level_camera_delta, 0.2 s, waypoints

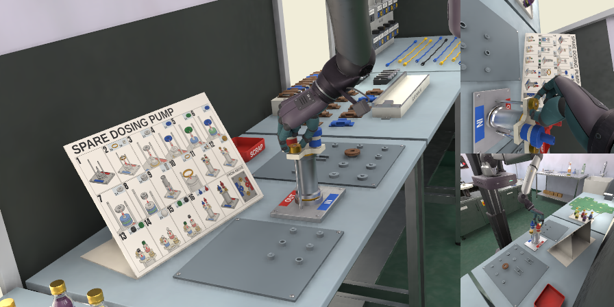R 88 403 1176, -14 86 49, -96 0 -27, 11, tips 14 28 124, 16 65 125, 7 44 70, -10 40 62, -21 39 56. Base. Camera 1369, -4 32 95, 99 13 0

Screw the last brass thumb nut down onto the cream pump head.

R500500499500566500489t503513496i502488496m500500497r500500497l501501499 B500500500
